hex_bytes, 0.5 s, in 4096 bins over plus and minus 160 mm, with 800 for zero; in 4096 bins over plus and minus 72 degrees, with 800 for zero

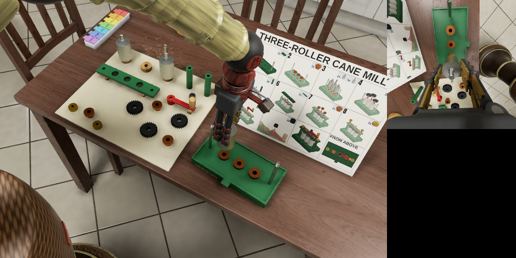R 103 739 517, -1 100 1, -58 0 -82, 48. Camera 898, 1 82 57, 100 -1 0

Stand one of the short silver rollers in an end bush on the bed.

80F80997C800800800AF8
